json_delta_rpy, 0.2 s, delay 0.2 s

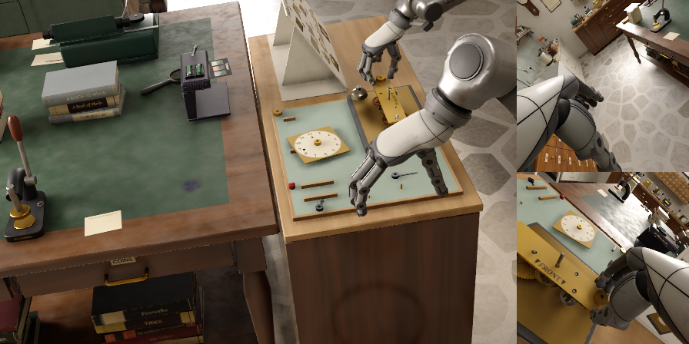R 470 -649 96, -1 -1 -100, 99 11 -1, 34, tips 14 25 134, 25 76 135, 7 76 135, -11 44 71. L 633 236 435, 0 0 -100, -100 0 0, 104, tips 9 10 133, 25 -112 135, 6 -113 135, -11 -113 131. Base. Camera 837 1111 1172, 0 -80 -60, -99 10 -13

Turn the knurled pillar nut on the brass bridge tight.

{"right": {"position": {"x": 0.3, "y": -0.1, "z": 0.2}, "rotation": {"roll": 0.2, "pitch": -0.2, "yaw": 21.5}, "grip": 0.34}}
